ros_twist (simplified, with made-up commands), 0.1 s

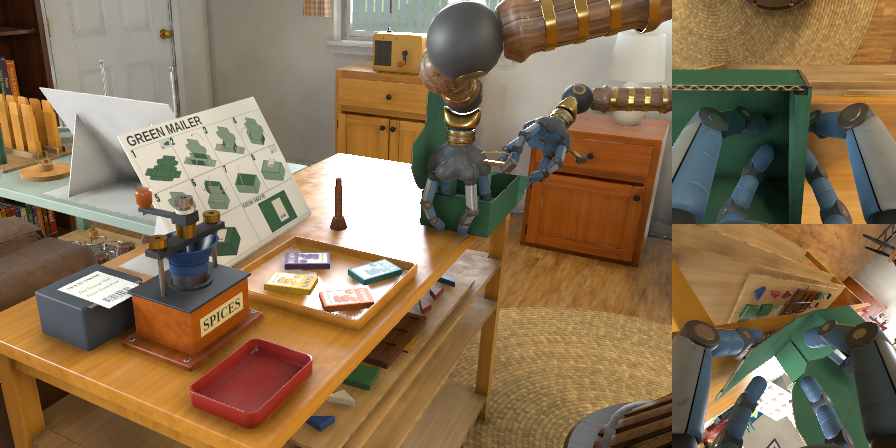R 538 -281 54, 28 78 -55, 19 52 83, 70, tips 0 -45 179, 45 0 179, 0 45 179, -45 0 178. L 588 61 20, -1 -2 -100, -71 71 -1, 44, tips 0 34 179, 35 -7 178, 1 -30 178, -35 -1 179. Base. Camera 165 1340 537, 46 -81 -37, -87 -50 0

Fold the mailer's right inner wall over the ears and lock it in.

right_twist: {linear: {x: 0.015, y: 0.046, z: 0.171}, angular: {x: 0.00, y: 0.00, z: 0.00}}
right_gripper: {position: 0.070}
right_thumb: {thumb_x: 0.000, thumb_y: 0.000, thumb_z: 0.000}
right_index: {index_x: 0.000, index_y: 0.000, index_z: 0.000}
right_middle: {middle_x: 0.000, middle_y: 0.000, middle_z: 0.000}
right_ring: {ring_x: 0.000, ring_y: 0.000, ring_z: 0.000}
left_twist: {linear: {x: 0.000, y: 0.000, z: 0.000}, angular: {x: 0.00, y: 0.00, z: 0.00}}
left_gripper: {position: 0.043}
left_thumb: {thumb_x: 0.000, thumb_y: 0.000, thumb_z: 0.000}
left_index: {index_x: 0.000, index_y: 0.000, index_z: 0.000}
left_middle: {middle_x: -0.001, middle_y: -0.014, middle_z: -0.002}
left_ring: {ring_x: 0.000, ring_y: 0.000, ring_z: 0.000}
cmd_vel: {linear: {x: 0.000, y: 0.000}, angular: {z: 0.00}}
